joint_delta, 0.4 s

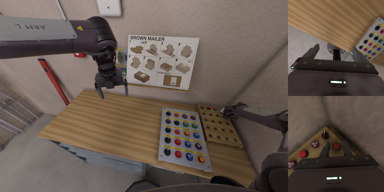R joints 72 71 -121 55 -21 -18 -34, 474 -768 80, 33 -62 -71, -88 -47 0, 40. L joints 132 14 -120 86 -75 41 157, 513 65 401, 0 0 -100, 0 -100 0, 110. Torso joints 869. Base. Camera 137 -18 735, 71 -13 -69, -18 -98 0

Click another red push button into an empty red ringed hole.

R468476501470517509518500 L500501500501500500500500 B500500500
